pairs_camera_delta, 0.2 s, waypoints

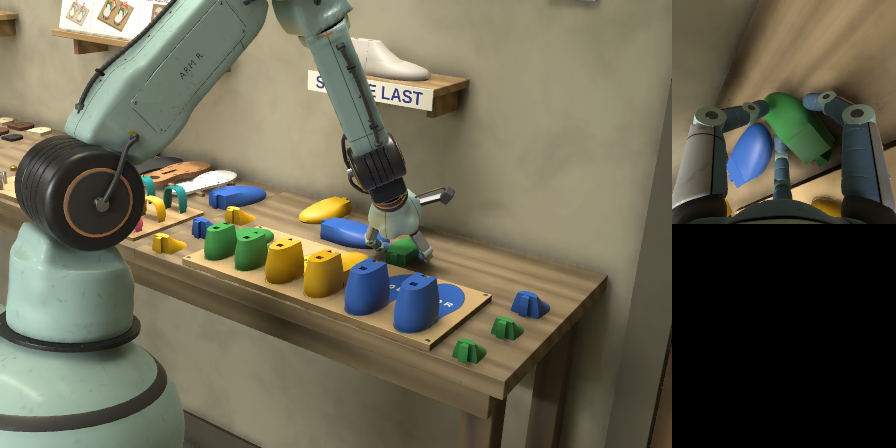R 128 35 1416, 26 52 82, -36 84 -41, 49, tips 0 -27 144, 32 14 146, -32 14 146. Base. Camera 552, 3 -94 -35

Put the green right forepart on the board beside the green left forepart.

position x=+0 y=-6 z=-2 grip=-15 thumb thumb_x=+0 thumb_y=+1 thumb_z=+0 index index_x=-13 index_y=-3 index_z=-4 middle middle_x=+13 middle_y=-3 middle_z=-3 | base forward=+0 left=+0 turn_left=+0.0
